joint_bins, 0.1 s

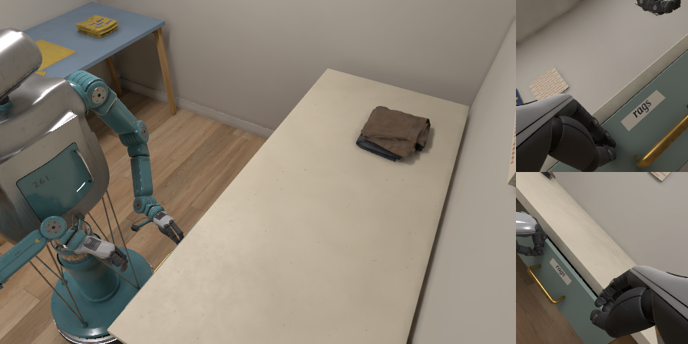R joints 20 30 -75 127 -26 -77 66, 331 -42 802, 24 7 -97, 94 25 24, 9, tips 19 48 121, 21 72 125, 4 72 125. L joints 1 30 -53 81 -114 -52 141, 408 163 723, 81 -15 -57, -56 10 -82, 0, tips 15 -37 124, 21 -47 124, 5 -43 122. Torso joints 310. Base. Camera 1037 -358 1852, -36 61 -71, 86 51 0

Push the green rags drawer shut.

128 128 128 128 128 128 128 24 128 128 128 128 128 128 128 128 128 129 127 128 127 128 129 128 0 128 128 128 128 128 128 128 128 128 128 128 128 128
